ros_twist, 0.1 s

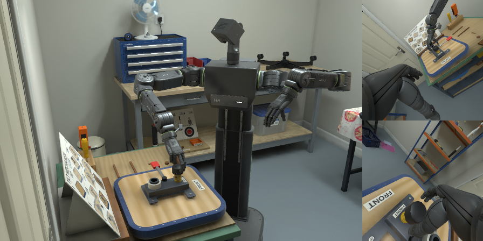R 591 -124 186, 0 -1 -100, 67 74 -1, 66, tips 12 0 104, 20 78 105, 6 79 105, -8 34 56, -18 33 50. L 431 252 369, 0 0 -100, -71 70 0, 81, tips 13 10 103, 18 -89 104, 3 -90 105, -11 -90 102, -24 -88 86. Base. Camera 1794 303 890, -88 -30 -36, -32 95 -1

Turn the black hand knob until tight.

right_twist: {linear: {x: -0.002, y: -0.003, z: 0.158}, angular: {x: 0.00, y: 0.00, z: 0.00}}
right_gripper: {position: 0.067}
right_thumb: {thumb_x: 0.000, thumb_y: 0.000, thumb_z: 0.000}
right_index: {index_x: 0.000, index_y: 0.000, index_z: 0.000}
right_middle: {middle_x: 0.000, middle_y: 0.000, middle_z: 0.000}
right_ring: {ring_x: 0.000, ring_y: 0.000, ring_z: 0.000}
right_little: {little_x: 0.000, little_y: 0.000, little_z: 0.000}
left_twist: {linear: {x: 0.000, y: 0.000, z: 0.000}, angular: {x: 0.00, y: 0.00, z: 0.00}}
left_gripper: {position: 0.081}
left_thumb: {thumb_x: 0.000, thumb_y: 0.000, thumb_z: 0.000}
left_index: {index_x: 0.000, index_y: 0.000, index_z: 0.000}
left_middle: {middle_x: 0.000, middle_y: 0.000, middle_z: 0.000}
left_ring: {ring_x: 0.000, ring_y: 0.000, ring_z: 0.000}
left_little: {little_x: 0.000, little_y: 0.000, little_z: 0.000}
cmd_vel: {linear: {x: 0.000, y: 0.000}, angular: {z: 0.00}}
